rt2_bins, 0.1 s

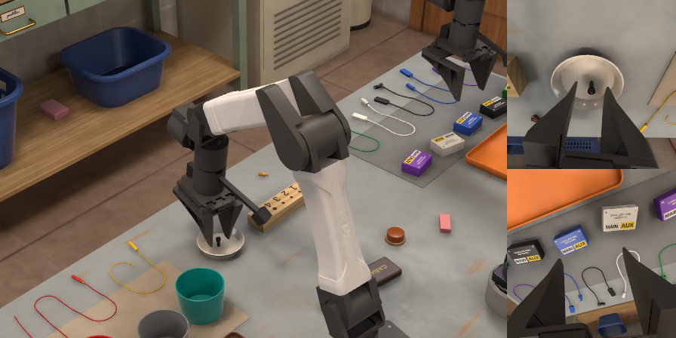R 398 -294 119, 3 4 -100, -6 100 4, 75. L 404 327 24, 13 4 -99, -3 100 3, 35. Camera -591 941 1003, 67 -46 -58, -58 -82 -1

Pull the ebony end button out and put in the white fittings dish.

0 128 128 128 128 128 128 0 128 128 135 128 123 128 33
